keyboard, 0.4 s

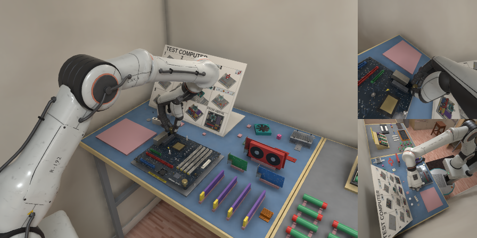R -53 614 858, 0 100 -1, -79 0 62, 9, tips 21 50 177, 34 79 178, 9 81 178, -14 57 94, -30 56 84. Base. Camera 667, -2 56 83, 100 4 0

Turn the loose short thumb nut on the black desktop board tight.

> a1 s1 i1 e38 x9 thumb 1 13 -6 index -1 -6 -2 middle -1 -6 -3 ring 0 0 -6 little 1 1 -7
